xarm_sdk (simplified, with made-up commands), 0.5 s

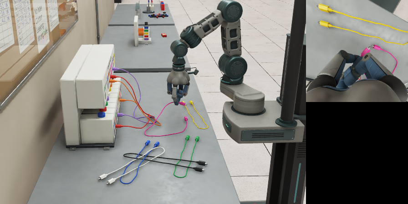R 375 -119 72, 0 -1 -100, 41 91 -1, 0, tips 0 5 148, -23 0 94, 0 20 156, 16 0 121. Base. Camera 565 1698 789, -3 -93 -37, -100 4 -1
arm.set_servo_cartesian([375.3, -119.3, 72.4, -179.5, 0.3, 156.0])
arm.set_gripper_position(0)
arm.move_thumb(0.0, 4.7, 147.5)
arm.move_index(-23.0, 0.0, 94.1)
arm.move_middle(0.0, 20.2, 155.7)
arm.move_ring(15.8, 0.0, 121.5)
base.move(0.0, 0.0, 0.0)

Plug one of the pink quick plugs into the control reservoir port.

arm.set_servo_cartesian([373.6, -181.8, 83.9, -185.5, 3.2, 109.1])
arm.move_thumb(0.0, 5.7, 147.3)
arm.move_index(-23.9, 0.0, 98.3)
arm.move_middle(0.0, 5.8, 148.3)
arm.move_ring(24.6, 0.0, 104.6)
